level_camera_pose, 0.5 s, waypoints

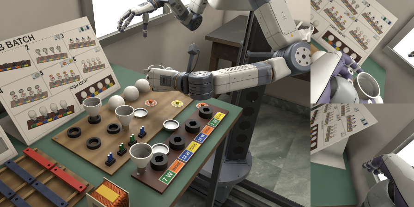R -89 371 1131, -30 94 -15, -84 -34 -43, 96, tips 15 -12 123, 21 106 124, 4 106 125, -13 107 122, -28 104 102. L 12 413 840, -11 30 95, 99 1 11, 34, tips 15 -14 125, 15 -81 125, 6 -45 63, -10 -42 56, -22 -42 51. Base. Camera 1358, 1 55 84, 100 -1 0
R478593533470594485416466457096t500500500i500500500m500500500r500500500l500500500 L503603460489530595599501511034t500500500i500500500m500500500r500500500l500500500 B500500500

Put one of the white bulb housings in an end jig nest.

L503603460489530595599501511019t501488499i501512499m500501501r499500501 B432546501
